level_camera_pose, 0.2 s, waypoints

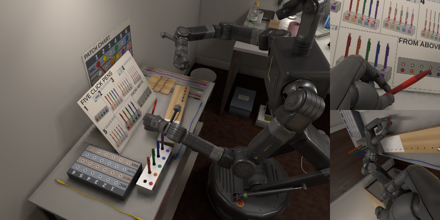R 89 648 974, 24 -32 -92, -28 88 -38, 4, tips 15 33 124, 16 61 125, 6 43 75, -10 40 66, -21 39 60. L -62 864 840, -7 59 80, 97 24 -9, 0, tips 15 -37 125, 16 -56 126, 6 -44 67, -10 -42 59, -22 -41 53. Base. Camera 1695, 0 70 71, 100 0 0
R522662493524468408472588462004t500500500i500500500m500500500r500500500l500500500 L485716460493559580597524491000t500500500i500500500m500500500r500500500l500500500 B500500500

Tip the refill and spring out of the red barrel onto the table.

Rl500501499 L485717461491565576596527489000t501493498i501507498
